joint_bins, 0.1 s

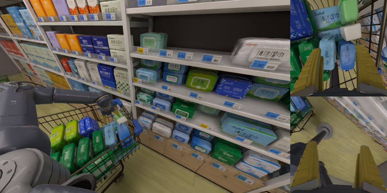R joints 152 26 -124 74 -89 135 143, 513 -228 1511, 0 0 -100, 42 -91 0, 110. L joints 92 77 -119 111 -127 70 77, 470 512 873, 14 3 -99, 82 -56 10, 94. Camera 99 37 1500, 73 34 -60, 42 -91 0

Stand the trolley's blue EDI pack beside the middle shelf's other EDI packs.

128 128 128 128 128 128 128 255 124 125 130 135 128 121 139 217
